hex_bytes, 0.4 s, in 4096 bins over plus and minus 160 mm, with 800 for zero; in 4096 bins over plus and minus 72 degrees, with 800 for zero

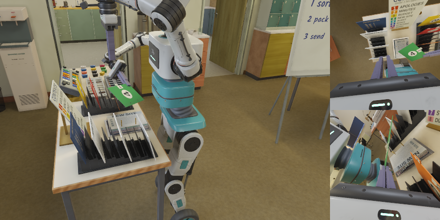R -213 551 1290, 54 43 -72, -58 81 5, 1. L -214 273 939, 0 100 0, -35 0 94, 14. Base. Camera 1540, 1 49 87, 100 -3 0

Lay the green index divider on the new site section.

86E7BDAC689795F920FFF800800800800800800E49800800800
